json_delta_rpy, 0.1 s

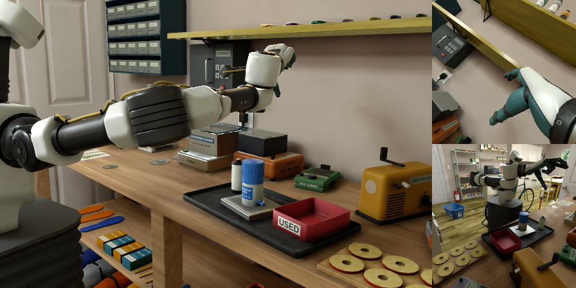R 587 -473 1261, 83 14 -55, 51 22 83, 96, tips 15 -12 123, 24 105 124, 6 106 125, -10 40 66, -21 39 60. Base. Camera -410 -965 1307, 80 56 -22, 58 -82 1

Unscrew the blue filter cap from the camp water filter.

{"arm": {"position": {"x": -6.1, "y": 9.8, "z": -8.6}, "rotation": {"roll": -2.6, "pitch": 2.3, "yaw": 3.3}}}
